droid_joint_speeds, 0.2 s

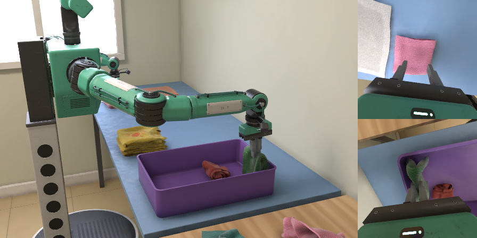R joints 75 68 -76 69 85 -84 91, 623 -631 140, 8 0 -100, -100 1 -8, 9. L joints 83 107 -104 121 81 -72 16, 318 562 73, 0 1 -100, 0 -100 -1, 55. Torso joints 635. Base. Camera -58 -1732 740, 31 89 -34, 94 -33 -2

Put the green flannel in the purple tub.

[-0.03, 0.03, 0.01, 0.04, 0.02, 0.06, 0.01, 0.96, 0.00, 0.00, 0.00, 0.00, 0.00, 0.00, 0.00, 0.50, 0.000, 0.000, 0.000, 0.00]
